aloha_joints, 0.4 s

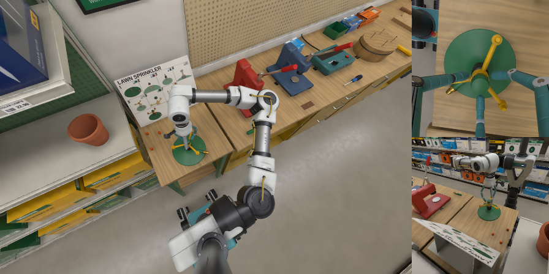R joints 104 44 -83 111 -79 100 -91, 440 -113 121, 0 0 -100, 93 -36 0, 44, tips 0 -29 199, 24 14 199, -25 14 199. Torso joints 303. Camera 94 -37 906, 37 -20 -91, -48 -88 0
[1.812, 0.763, -1.449, 1.929, -1.380, 1.750, -1.584, 0.25, 0.000, -0.029, 0.199, 0.024, 0.014, 0.199, -0.025, 0.014, 0.199, 0.303]

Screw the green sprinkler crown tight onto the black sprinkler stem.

[1.811, 0.763, -1.448, 1.928, -1.380, 1.751, -1.593, 0.17, 0.000, -0.020, 0.199, 0.019, 0.011, 0.199, -0.018, 0.011, 0.199, 0.303]
